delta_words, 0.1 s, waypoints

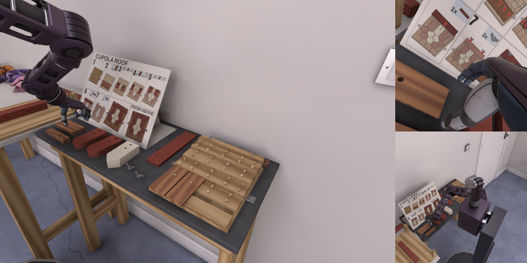R -441 416 756, -6 100 5, 63 0 78, 62, tips 12 2 105, 20 77 106, 5 77 106, -8 34 55, -18 33 50. Base. Camera 475, 3 50 87, 100 -6 0

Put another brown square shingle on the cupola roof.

R left 33 down 11 away 23 ccw 7 close 1t500500500i500499500m500500500r500501499l501500500
